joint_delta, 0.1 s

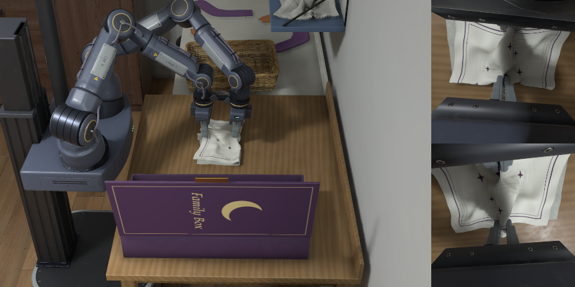R joints -69 73 -58 94 48 56 2, 432 45 38, 0 0 -100, -5 -100 0, 11. L joints -3 62 27 73 -44 69 -139, 537 36 42, -9 0 -100, 5 100 -1, 3. Torso joints 470. Base. Camera 594 -1746 1382, -6 79 -61, 100 5 -2

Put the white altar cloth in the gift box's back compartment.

R507504511508512482493494 L500500500500500500500501
